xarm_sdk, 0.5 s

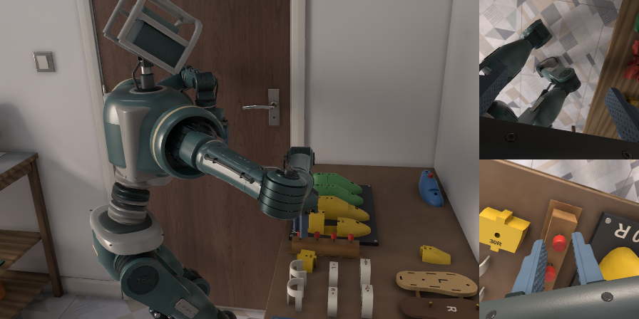R 314 -312 66, 0 -1 -100, 18 98 0, 29. L 250 120 202, 0 -1 -100, 70 -71 1, 110. Base. Camera -352 -1244 716, 43 83 -36, 88 -48 -4
right.set_servo_cartesian([314.2, -311.5, 65.6, -179.7, 0.0, 169.7])
right.set_gripper_position(226)
left.set_servo_cartesian([250.2, 120.3, 201.8, 179.6, 0.0, 44.8])
left.set_gripper_position(850)
base.move(0.0, 0.0, 0.0)

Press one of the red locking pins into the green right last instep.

right.set_servo_cartesian([313.9, -311.3, 62.8, -179.8, 0.1, 169.7])
right.set_gripper_position(2)
left.set_servo_cartesian([250.2, 120.4, 201.8, 179.6, 0.1, 44.8])
base.move(0.2, 0.0, 0.0)
